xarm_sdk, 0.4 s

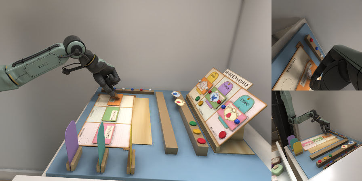R 590 72 59, 44 -32 -84, 53 85 -5, 0, tips 20 40 148, 23 57 149, 8 53 79, -13 50 70. Camera 440 -684 378, 30 88 -37, 95 -31 4
arm.set_servo_cartesian([589.8, 72.0, 59.1, -176.4, 32.9, 150.1])
arm.set_gripper_position(0)
arm.move_thumb(19.9, 40.1, 148.2)
arm.move_index(23.4, 56.9, 148.6)
arm.move_middle(8.2, 52.9, 78.7)
arm.move_ring(-13.2, 50.5, 70.5)

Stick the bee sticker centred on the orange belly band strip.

arm.set_servo_cartesian([589.2, 71.4, 45.4, -171.3, 33.5, 152.9])
arm.move_thumb(20.2, 43.7, 147.2)
arm.move_index(23.9, 54.1, 147.6)
arm.move_middle(8.2, 53.0, 80.8)
arm.move_ring(-13.2, 50.0, 71.6)
